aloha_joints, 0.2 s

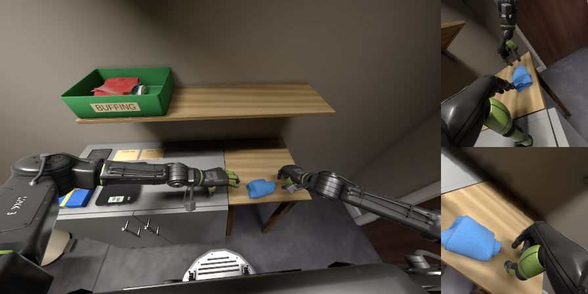R joints 8 75 -42 122 22 -40 62, 397 -302 852, 9 9 -99, 99 9 9, 16, tips 15 25 124, 15 69 125, 6 43 74, -10 40 66, -21 39 59. L joints 74 32 -111 107 56 -13 11, 375 -47 869, 7 -29 -96, -16 94 -29, 96, tips 15 12 123, 21 -101 126, 4 -106 125, -12 -106 121, -28 -102 104. Torso joints 474. Base. Camera 101 -8 1441, 67 -5 -74, -8 -100 0
[1.286, 0.565, -1.934, 1.871, 0.970, -0.229, 0.195, 1.00, 0.015, 0.012, 0.123, 0.021, -0.101, 0.126, 0.004, -0.106, 0.125, -0.012, -0.106, 0.121, -0.028, -0.102, 0.104, 0.139, 1.306, -0.732, 2.132, 0.384, -0.697, 1.082, 0.17, 0.015, 0.025, 0.124, 0.015, 0.069, 0.125, 0.006, 0.043, 0.074, -0.010, 0.040, 0.066, -0.021, 0.039, 0.059, 0.474, 0.000, 0.000, 0.000]

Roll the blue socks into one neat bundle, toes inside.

[1.251, 0.611, -1.903, 1.891, 0.945, -0.184, 0.193, 1.00, 0.015, 0.012, 0.123, 0.021, -0.105, 0.124, 0.004, -0.106, 0.125, -0.013, -0.107, 0.121, -0.028, -0.104, 0.102, 0.133, 1.315, -0.726, 2.138, 0.376, -0.692, 1.092, 0.21, 0.015, 0.022, 0.124, 0.014, 0.072, 0.125, 0.006, 0.043, 0.074, -0.010, 0.041, 0.065, -0.021, 0.039, 0.059, 0.474, 0.000, 0.000, 0.000]
